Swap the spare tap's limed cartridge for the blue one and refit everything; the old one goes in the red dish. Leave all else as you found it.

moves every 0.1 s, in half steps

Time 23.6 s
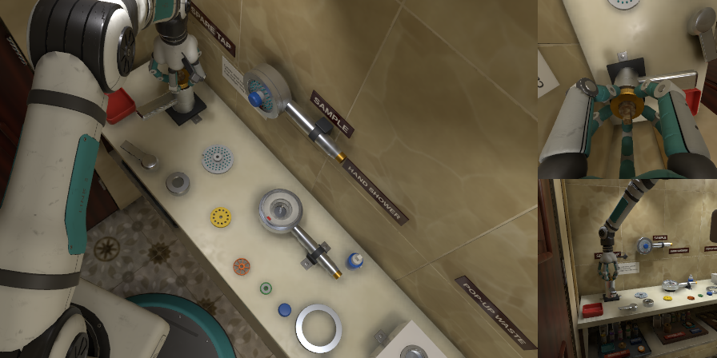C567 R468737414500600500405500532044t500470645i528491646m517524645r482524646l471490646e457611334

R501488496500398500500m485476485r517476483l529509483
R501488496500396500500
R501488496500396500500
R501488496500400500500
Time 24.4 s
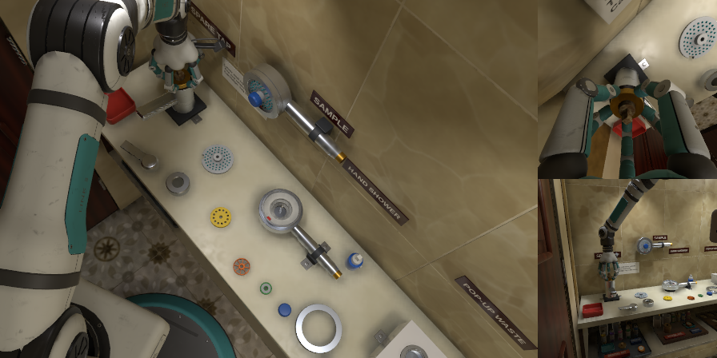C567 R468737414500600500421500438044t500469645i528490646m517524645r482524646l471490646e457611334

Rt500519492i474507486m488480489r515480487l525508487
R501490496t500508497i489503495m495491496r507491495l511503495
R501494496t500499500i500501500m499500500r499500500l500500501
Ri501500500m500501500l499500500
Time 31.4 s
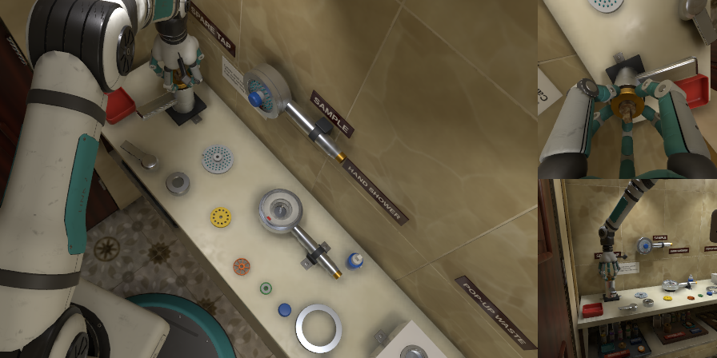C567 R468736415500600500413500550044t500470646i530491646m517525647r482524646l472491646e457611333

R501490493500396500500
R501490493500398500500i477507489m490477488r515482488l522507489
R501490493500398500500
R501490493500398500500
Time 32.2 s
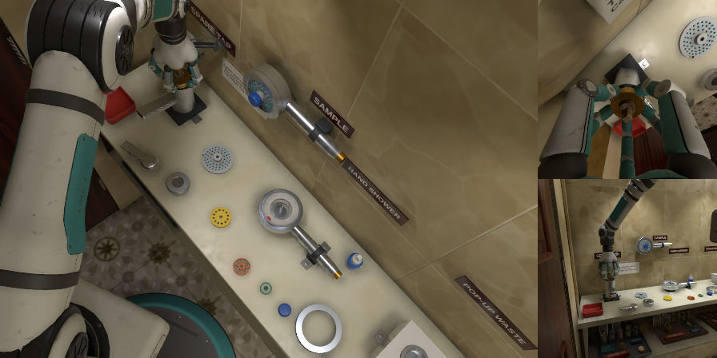C567 R468736414500600500421500439044t500469646i530490647m517524647r483523646l472490646e457611333

Rt500516493r515484489
Rt500514494i480507491m490482491r513486491l519506491
R502492494t500506498i491503497m496492497r505494497l508503497
R502494494t500499500i500501500m501500500r499500500l500500501
R502496494i501500500l499500500
Rm501501500r500501500
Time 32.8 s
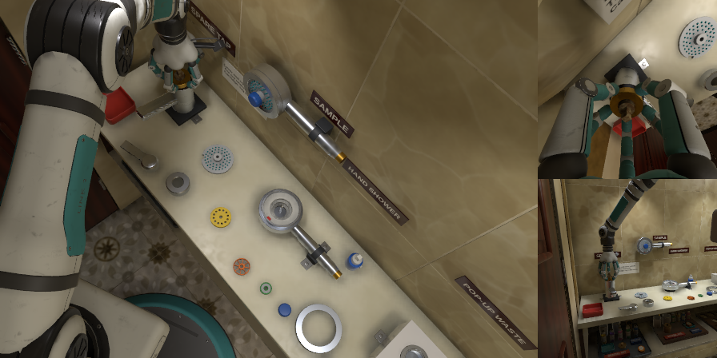C567 R468736414500600500421500439048t500467647i531490647m518525647r481525646l469490647e457611333

Rt500500499i501500500l500500499
R503498497500504500500t500499500i502499500m501502500r500502500l500500499
R503498497500536500500t500496499i504499499m502503499r498503499l498499499
R503498497500576500500m502503500r498503499l498499499
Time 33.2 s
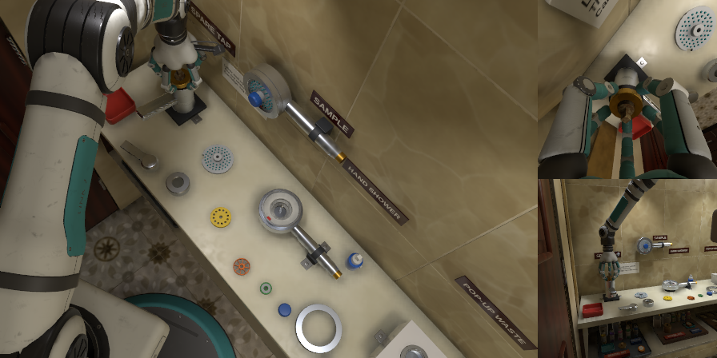C567 R468736414500600500411500455053t500464646i533489647m519527646r480527646l467489647e457611333

R501496498500598500500t500498500i502499500l498499499
R500496497500602500500t500501500r500501500
R500498497502602501500t500501501m501502500r499501501
R501498498502602501500l499500501
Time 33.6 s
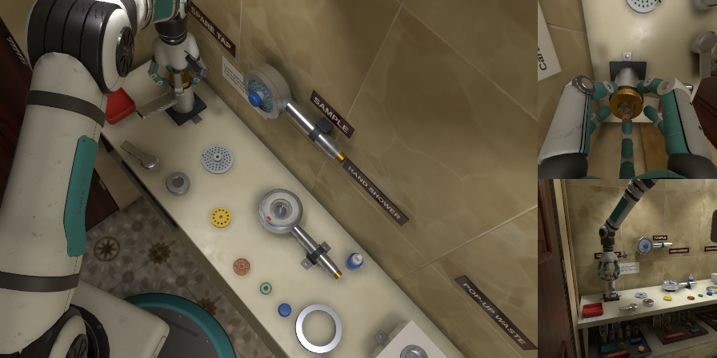C567 R468736414500600500405500530056t500464646i535488647m521529647r479529646l466488646e457611333

R501496498500602500500m501501500r499501501
R500496497500602500500t500499500r500501500
R500498497500602500500
R503498497500602500500
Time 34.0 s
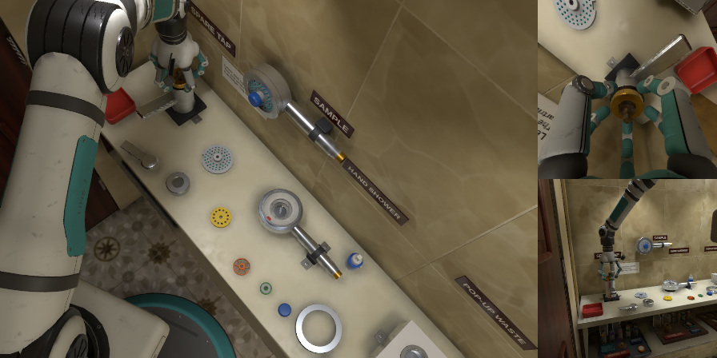C567 R468736414500600500453500588058t500463647i535488647m521530647r478530647l465488647e457611333

R503498497500602500500
R500496497502604501500
R500498497502604501500
R501498498500602500500
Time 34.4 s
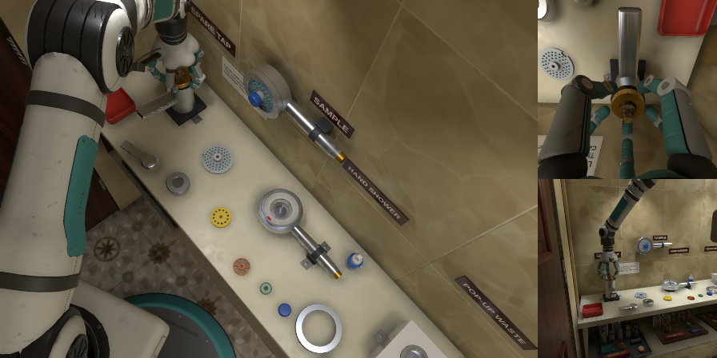C567 R468736414500600500529500596058t500463647i535488647m521530647r478530646l465488647e457611333

R503498497500602500500
R500496497500602500500
R500496497500602500500
R500498497502602501500
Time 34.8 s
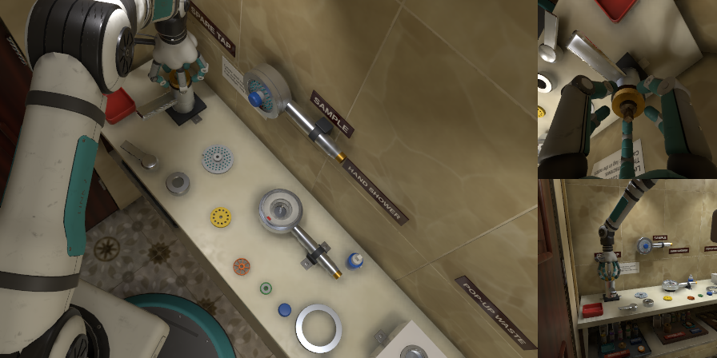C567 R468736414500600500588500548058t500463647i535488647m521530647r478530646l465488647e457611334

R503498497502602501500
R503498497500602500500
R500498497500602500500
R500498497500602500500
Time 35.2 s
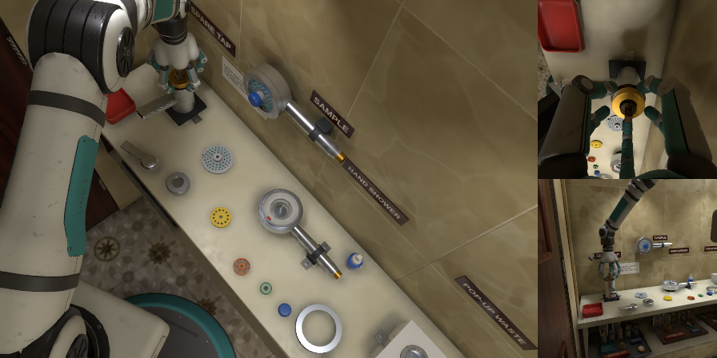C567 R468736414500600500596500472058t500463647i535488647m521530647r478530646l465488647e457611333

R501496498500602500500
R503496497500602500500
R501498496500602500500
R500498497500576500500
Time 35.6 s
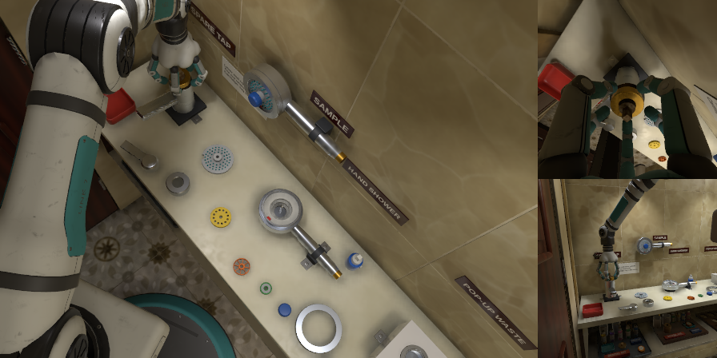C567 R468736414500600500551500414058t500463647i535488647m521530647r478530646l465488647e457611333

R500498497501534498500
hold
hold
Ri499501500m500499500l501500500
Rt500504500i496502500m498496500r502497500l504501500
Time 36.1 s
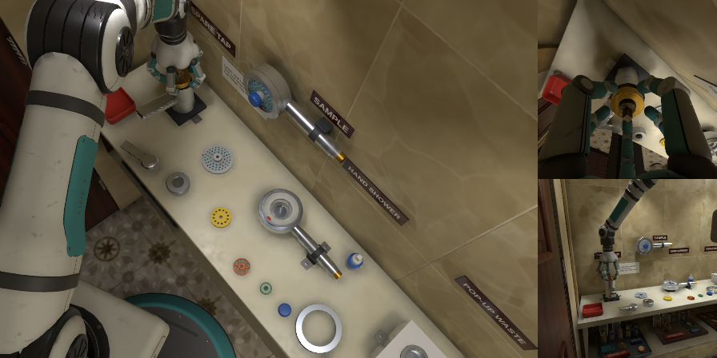C567 R468736414501600500544500410058t500463647i535488647m521530647r478530646l465488647e457611333

R501500498t500508500i493503500m496494500r504494500l507503500
Rt500510500i491503500m494492500r506492500l510503500
Rt500502500i498501500m497496500r506492500l505502500
Rt500502499i497501499m498498499r501499500l503501499
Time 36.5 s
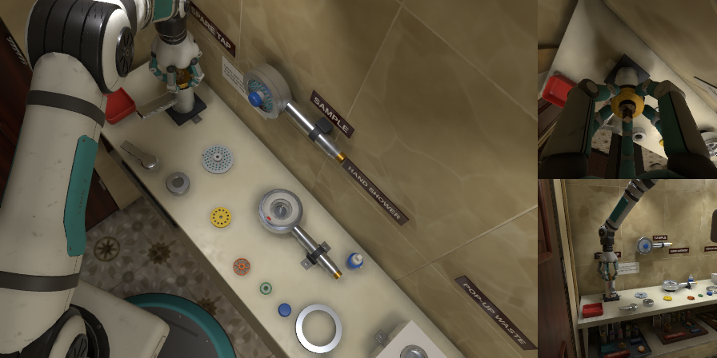C567 R468736414501600500544500410047t500468648i531490648m519525648r482525648l470490648e457611334

R501500496499494502500t500509496i488503495m493491495r505492495l511503495
R501500496500458500500t500516493i479506490m488484490r510486491l519506490
R501498496500418500500t500519491i475508487m486480487r513482488l523508487
R501496496500400500500t500518492i476507488m487481489r513483489l523508488
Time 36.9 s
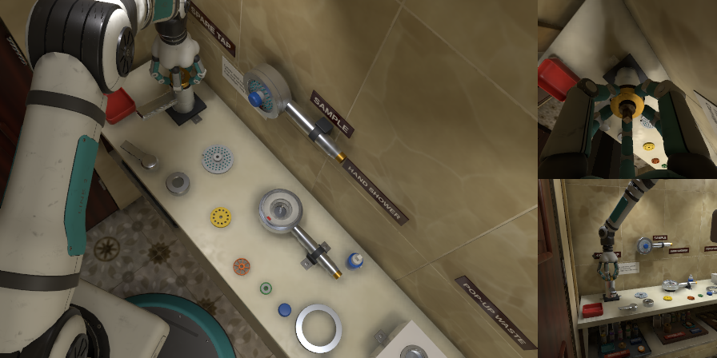C567 R468736414500600500570500429044t500469647i529491647m518524646r483524646l471491646e457611334

R501496496500398500500l522507489
R501494496500398500500
R501494496500396500500
R500494494500396500500
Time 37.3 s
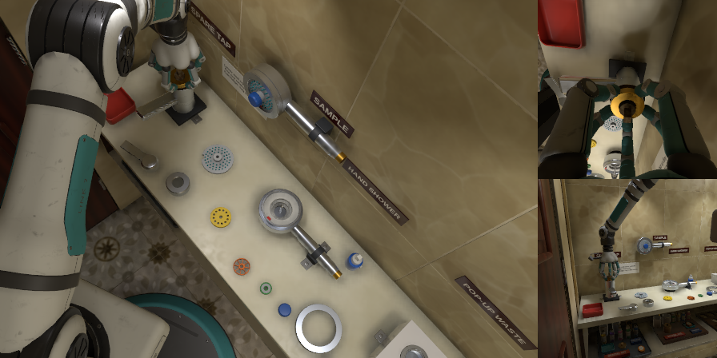C567 R468736414500600500599500489044t500469646i529491647m518524646r483524646l471491646e457611333

R500494494500398500500
R500494494500398500500
R500494494498398499500
R500492494498398499500m487480489r512482490l523505489
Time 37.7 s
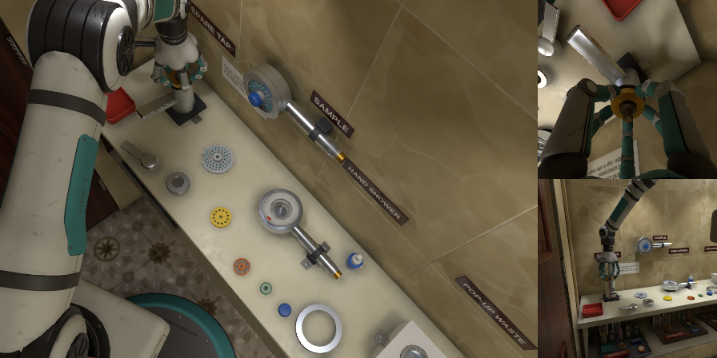C567 R468736414500600501572499569044t500470646i529491647m518525647r483525646l471492646e457611333

R500492494499396502500
R501492496499396502500
R500492494500398500500
R500492494501398498500
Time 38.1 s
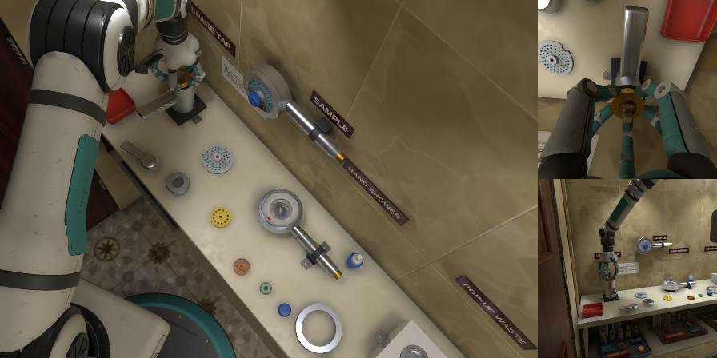C567 R468736414500600500503500600045t500470646i529492647m517525647r482525646l471491647e457611333

R500492494500398500500t500516493i477505489m487479488r513481489
R500492494498398499500
R500490494498396499500
R500490494500396500500
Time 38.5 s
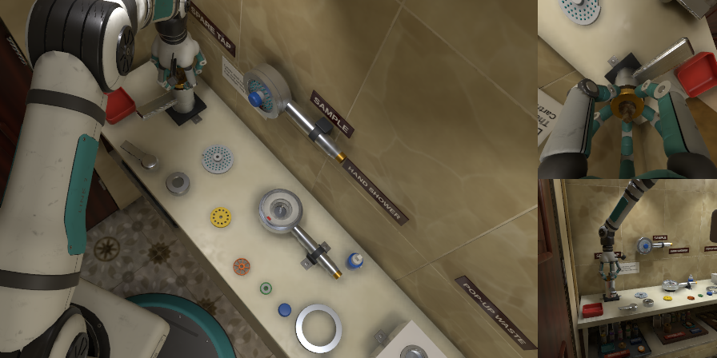C567 R468736414500600500431500573044t500470646i529492646m517525647r481524646l471491647e457611333

R501490496500398500500
R501490496500398500500
R501490496500398500500i477504489m489479489r515482489l524506488
R501490496500398500500
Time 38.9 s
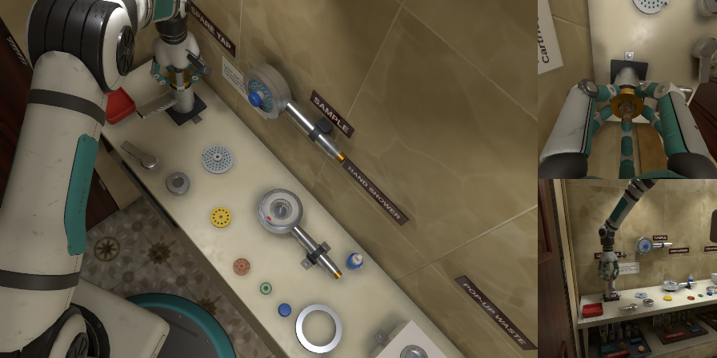C567 R468736414500600500400500504044t500469647i528492646m516525646r481524646l471491647e457611333

R501490496500396500500
R501488496500400500500
R501488496500432500500
hold
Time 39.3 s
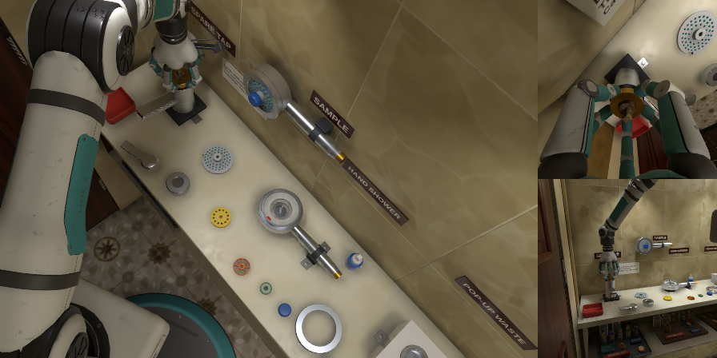C567 R468736414500600500420500440044t500469647i529491647m517524646r482524646l471491647e457611333

R501490496500496500500
hold
Rt500515494i480505491m491483491r512485491l521506490
R501492496t500506498i491502497m496493497r505494497l509503497
R501494496t500499500i500501500m500501500r500501500l500500501
Ri501500500l499500500
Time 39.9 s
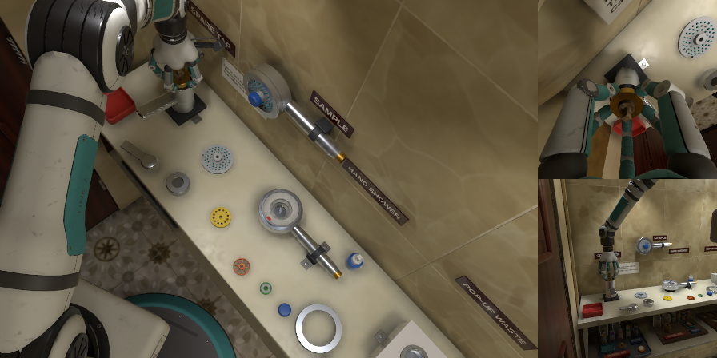C567 R468736414500600500421500439047t500467647i530490647m518525647r481525647l469490648e457611333

R501496496m501500500r500501500
Rt500500499m501500500l500500499
R501498498500504500500t500499500i502499500m502502500r499501500l499500499
R501498498500534500500t500495500i505498500m503505500r497504500l496499499
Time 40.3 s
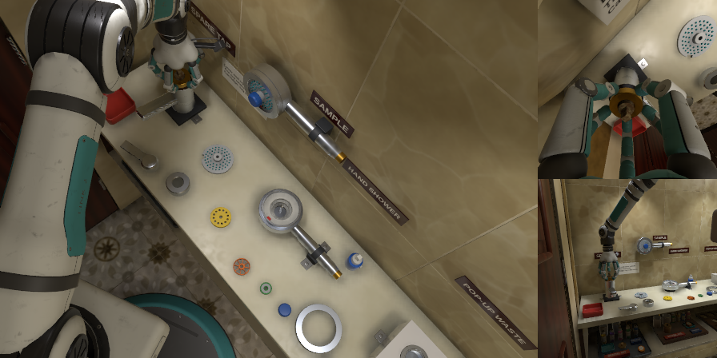C567 R468736414500600500418500442050t500466647i531490647m519526647r480526647l467490647e457611333

R501498498500576500500t500495500m503505500r497505500
R503496497500598500500t500498500r498503500
R501496496500602500500l500499500
R500498497500602500500l501500500
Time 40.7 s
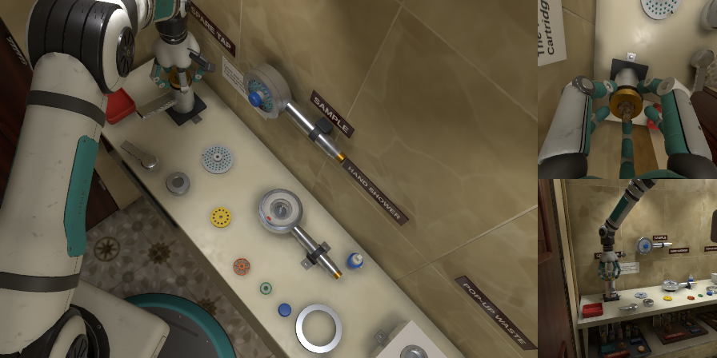C567 R468736414500600500401500511058t500462647i535488647m521530647r478530647l464488647e457611333

R501498498501602498500
R501498498501602498500
R500496497502602501500
R500496497502602501500
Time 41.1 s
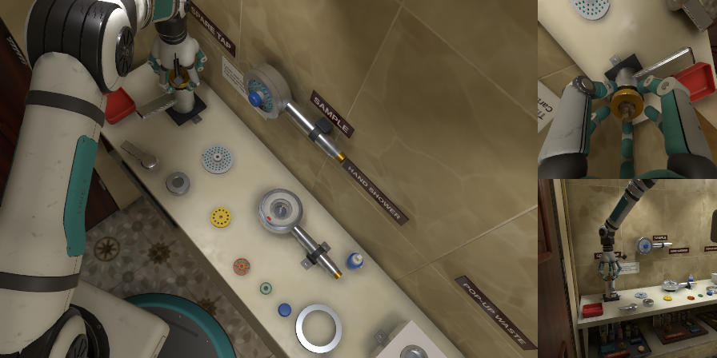C567 R468736414500600500437500578058t500463647i535488647m522530647r478530647l465488647e457611333

R503496497500602500500
R501498496500602500500
R500498497500604500500
R501498498500604500500
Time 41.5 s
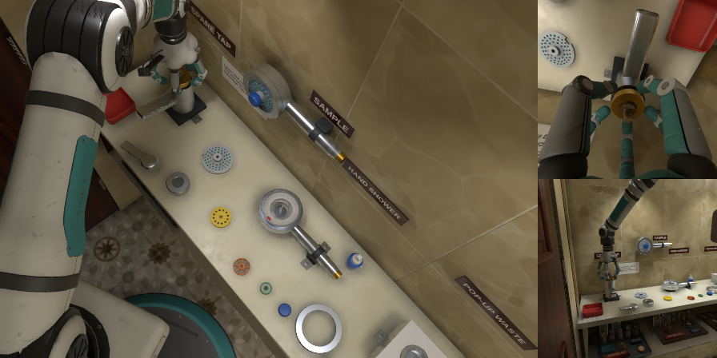C567 R468736414501600500510500599058t500463647i535488647m522530647r478530647l465488647e457611333

R501498498502602501500
R503498497502602501500
R501496496500602500500
R500496497500602500500
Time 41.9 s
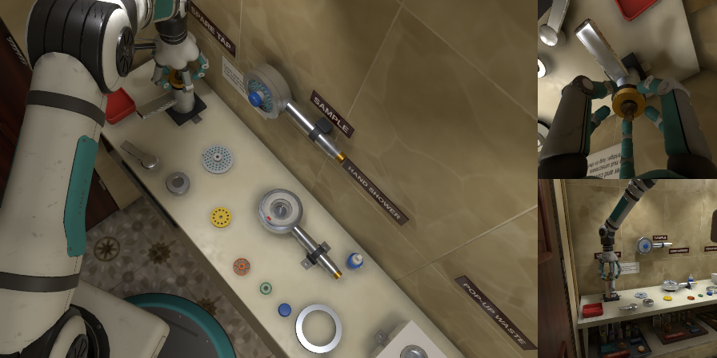C567 R468736414500600500577500564058t500463647i535488647m522530647r478530647l465488647e457611333

R500498497502602501500
R501498498502602501500
R503498497500602500500
R501498496500602500500
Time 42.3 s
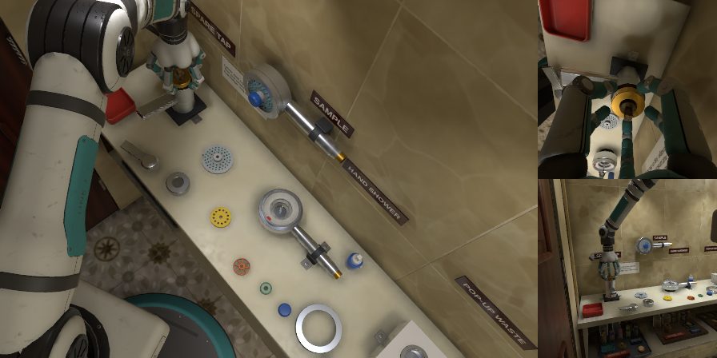C567 R468736414500600500600500491058t500463647i535488647m522530647r478530647l465488647e457611333

R500498497500602500500
R500496497500602500500
R500496497500602500500
R501498498500602500500
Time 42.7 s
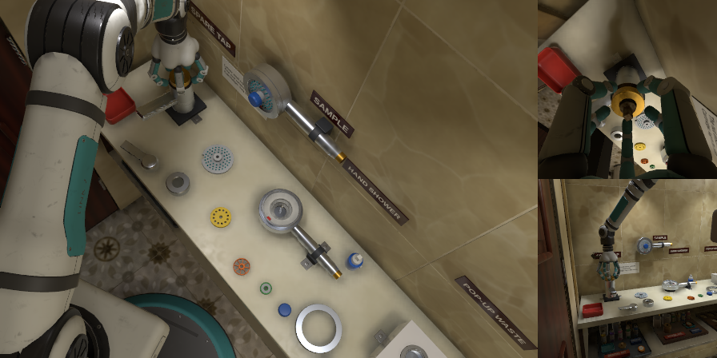C567 R468736414500600500565500424058t500463647i535488647m522530647r478530647l465488647e457611333

R501498498500576500500
R503498497500534500500
hold
hold
R500498497t500502500i498501500m500499500r501500500l501500500
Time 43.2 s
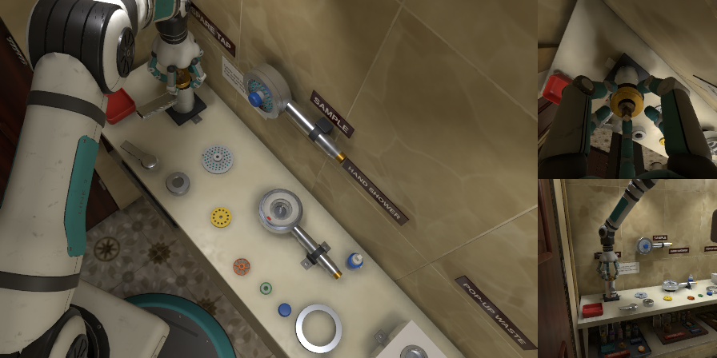C567 R468736414500600499544499410058t500463647i535488647m522530647r478530647l465488647e457611333

Rt500505500i495502500m498496500r503497500l504501500
R500500497t500508500i492503500m496494500r505494500l507503500
Rt500507500m494492500r506492500l510503500
Rt500504499i495502498m498497499r502497499l503501499
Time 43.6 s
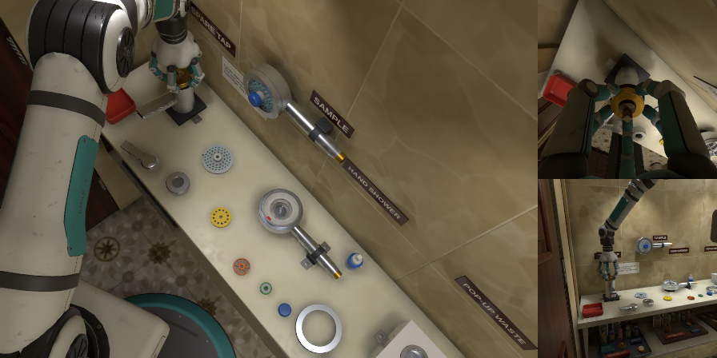C567 R468736414500600500544500410047t500468648i531490648m519525648r482525647l470490648e457611334

Rt500509496i486504494m494491495r506492495l510503495
R501500496500494500500t500515492i478507488m489484490r510485490l518506490
R501498496500458500500t500517491i476508487m487482489r512483489l520507489
R501496496500418500500t500516492i477507488r512484491
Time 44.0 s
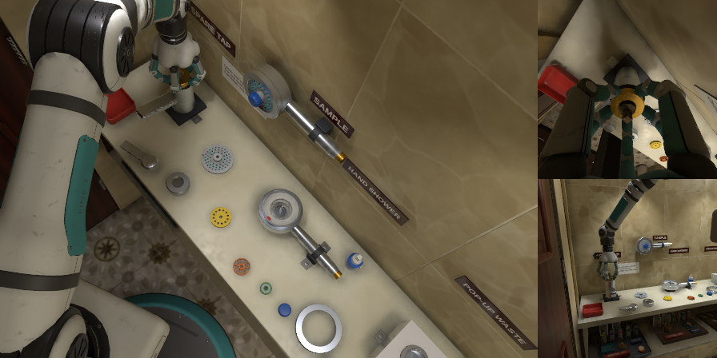C567 R468736414500600500563500422044t500469646i530491646m517525646r482524645l472491646e457611334

R501494496500400500500m489483490r512485491
R501494496502396501500l519506491
R501494496500396500500
R501494496500396500500
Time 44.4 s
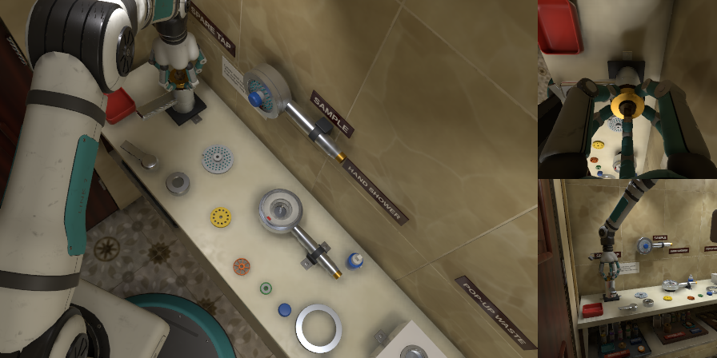C567 R468736414500600500599500488044t500470646i530491647m518525646r483524646l472491646e457611333

R501494496500396500500
R501492496500396500500
R500492494500396500500
R500492494500396500500m489481490
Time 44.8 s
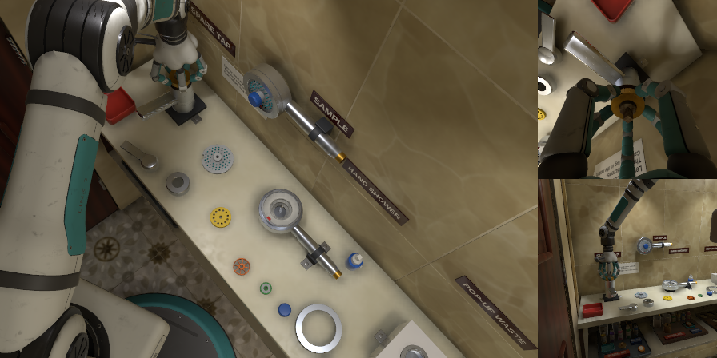C567 R468736414500600501579499561045t500470646i530491647m518525646r483525646l472491646e457611333

R500492494500396500500
R500492494500396500500
R500492494498396499500
R500490494498396499500
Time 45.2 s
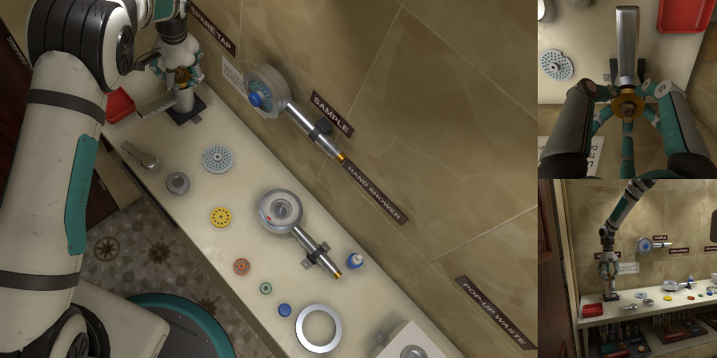C567 R468736414501600501513499599045t500470646i529491646m518525646r483525646l472492646e457610333

R500490494499396502500
R500490494499396502500
R500490494500396500500
R500490494500396500500
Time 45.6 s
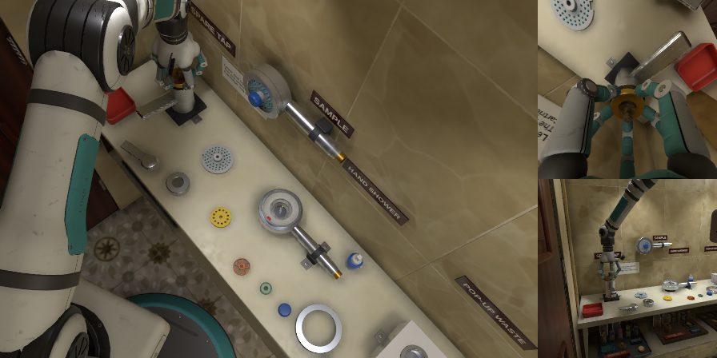C567 R468736414500600501439499579045t500470646i529491646m517526646r482525646l471491646e457610333

R500490494498396499500
R500490494498396499500t500514494m490480489r513484490l520505490
R500488494500396500500
R500488494500396500500
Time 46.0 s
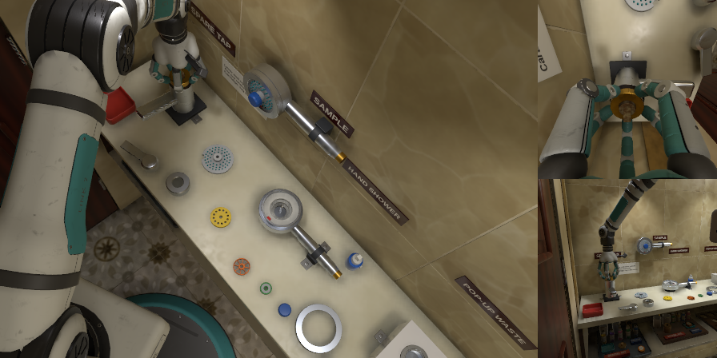C567 R468736414500600500401500514045t500470646i529491646m517525646r482524646l471491646e457610333

R501488493500396500500t500515493i478506489m491480490
R501488496500396500500
R501496496500400500500
R501498496500432500500
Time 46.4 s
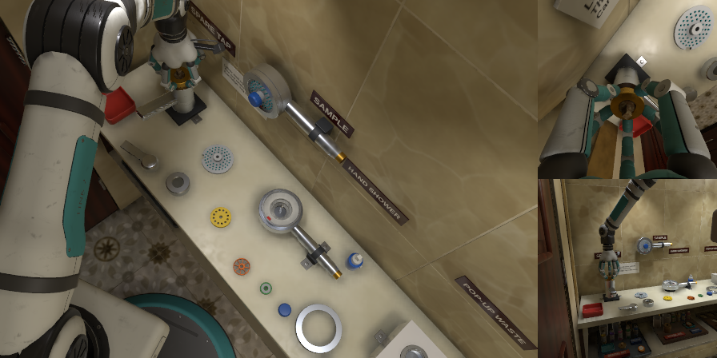C567 R468735414500600500418500443044t500469646i529490646m518524646r483524645l472491646e457610333

R501498496500474500500r512486492
hold
R501498496500500500500
R500496497
R501476496
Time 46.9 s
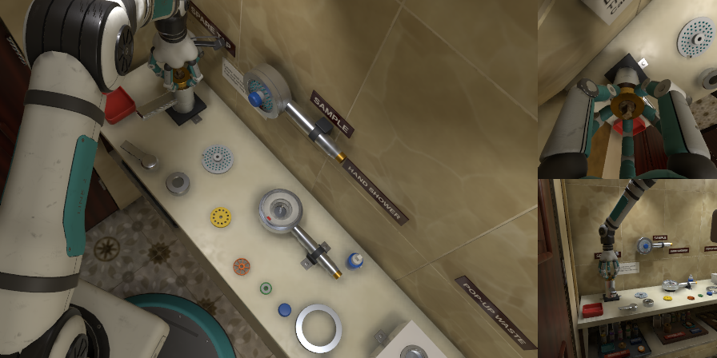C567 R468734414500600500421500439044t500469646i529490646m518524646r483524645l472491646e457610333

R503452497
R502436494500508500500
R501434490500518500500
R500450484500530500500
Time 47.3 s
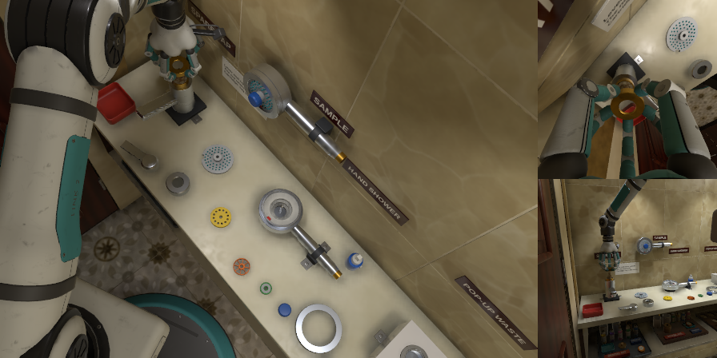C567 R468721413500600500415500447044t500469646i529490646m518524646r483524645l472491646e456601330

R501472480500540500500i477508489m490482490r511485492l519504491
R502488476500550500500
R503494471500560500500
R502496467500568500500
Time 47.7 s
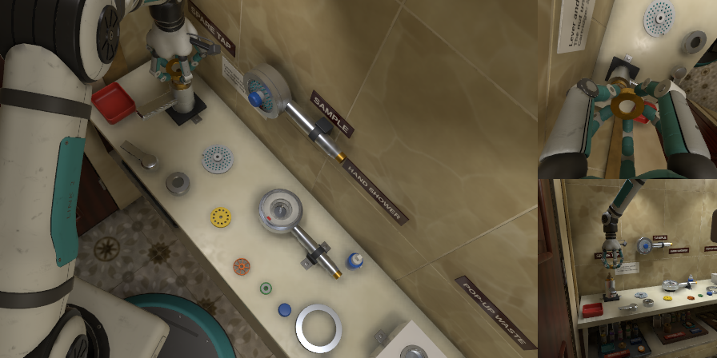C567 R468719408500600500401500485044t500469646i529490646m518524646r483524645l472491646e456596327

R501498464500572500500
R501498464499574502500
R503500463499576502500
R503500463500578500500
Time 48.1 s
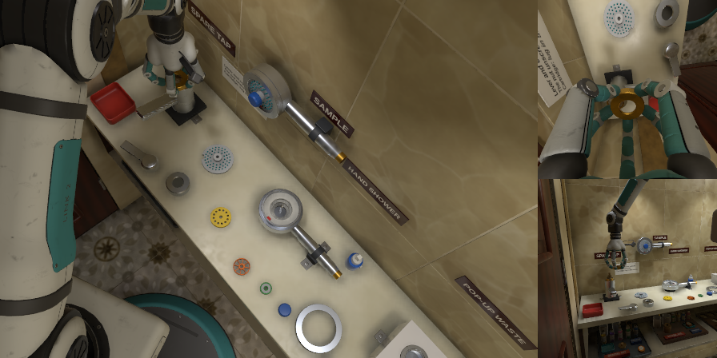C567 R468720400500600500409500541044t500469646i529490646m518524646r483524645l472491646e457591324

R503500463500576500500
R501502464500576500500
R501504464500576500500
R503504463500576500500
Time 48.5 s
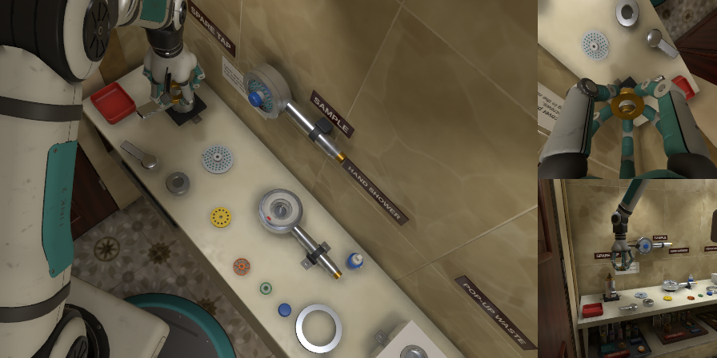C567 R469721393500600500447500585044t500469646i529490646m518524646r483524645l472491646e457587321

R503504463500576500500i477509488r510485492l519503491
R503506463500576500500
R501508464500576500500
R501512464499576502500
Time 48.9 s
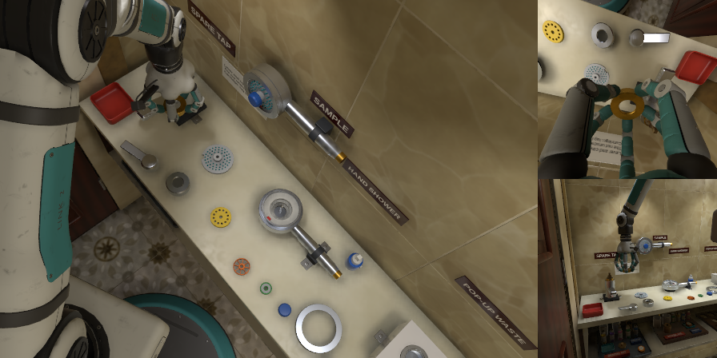C567 R469723385500600500502500600044t500469646i530490646m518524646r483524645l472490646e457584318

R503516466500574500500
R502534467500568500500
R500554472500562500500
R501578480500540500500
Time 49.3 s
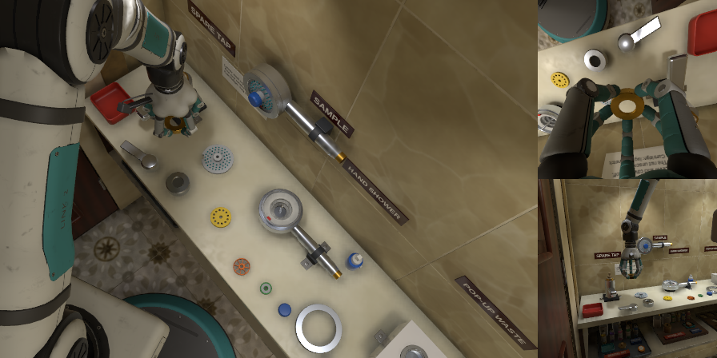C567 R469733379500600500549500587044t500469646i530490646m518524646r483524645l472490646e458586320

R502598491500516500500t500516493i476508488r511486493l519504491
R503606497
R500604497
R500588497
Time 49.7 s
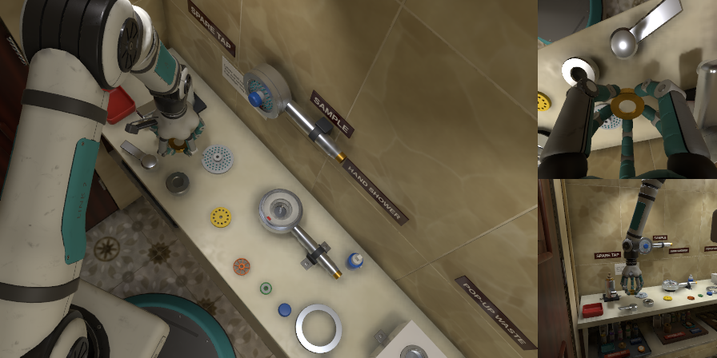C567 R469756379500600499552501586044t500469646i530490646m518524646r483524645l472490646e460602329

R501566496
R501544496
R501530498
R501516498
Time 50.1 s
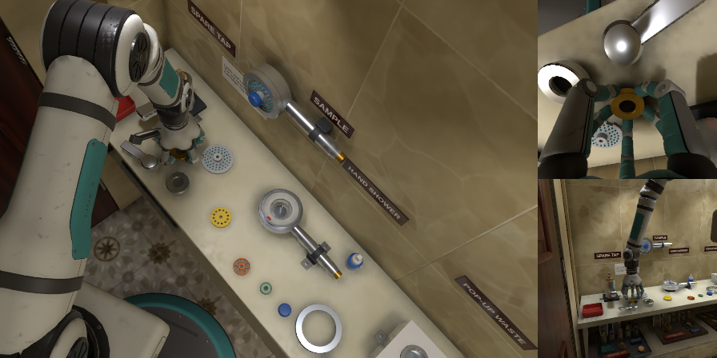C567 R469766379500600499552500586044t500469646i529490646m518524646r483524646l472490646e461612333

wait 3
R500498497t500510496i485505493m494488495r507492496l512503495
Rt500502499i497501499m499498499r501498499l502501499
Rt500499500i501500500m500501500r499500500l500499500
R501500498l500499500
Rt500499500m501500500r500501500l500499500
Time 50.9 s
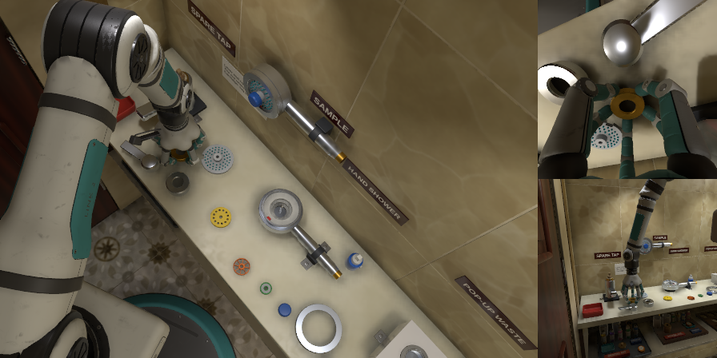C567 R469766378500600500552500586048t500468646i531490647m519526646r482525646l470490646e461612333

Ri501500500m501500500r500501500l499500500
Rt500497500i504499500m503502500r498503500l497499500
R500496497
R500476497t500497500i504499501m501502500
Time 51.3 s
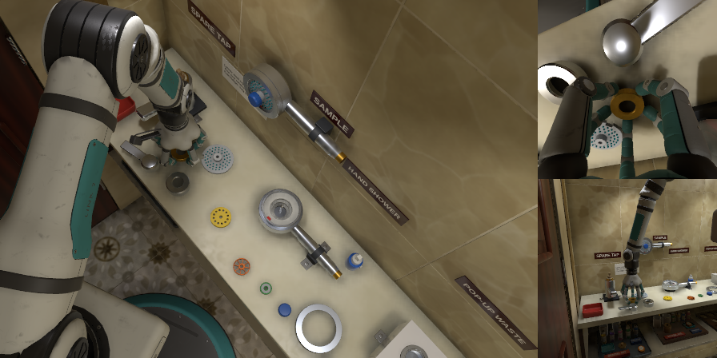C567 R469766379500600500552500586053t500465646i533489646m521527646r480528646l468489646e461612333

R501450498i503499500
R501424498i501500500m500501500r499501500l499500500
R500408497m501501500l498500500
R500400497r499501500
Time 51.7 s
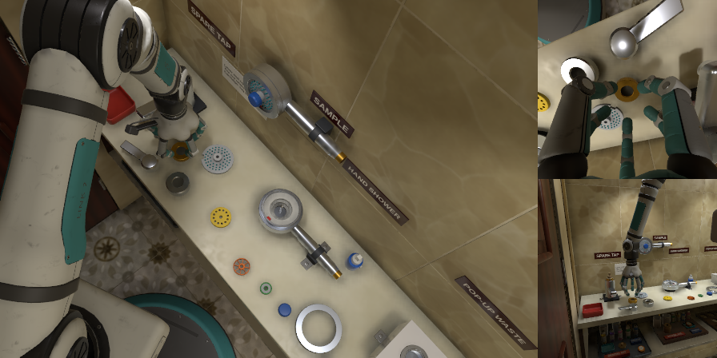C567 R469751379500600500552500586056t500463646i535488647m521529646r479529646l466489646e460600328

R502398501
R501402514500496500500
R500408531500490500500
R499424557500484500500m500501500
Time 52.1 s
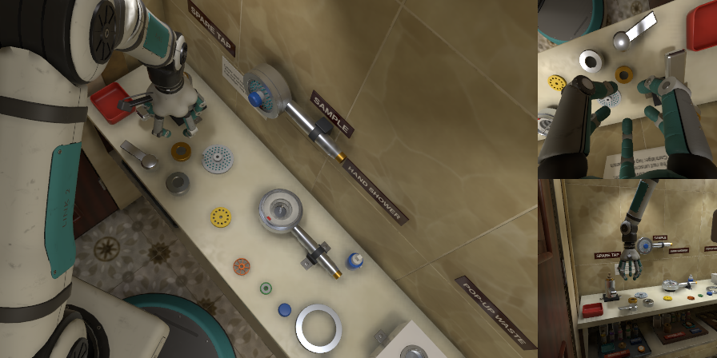C567 R469730382500600500548499587057t500463646i535488647m522529646r479529646l465489646e458586320

R498444577500480500500
R499464588499478502500
R498476592499476502500
R499484588500478500500
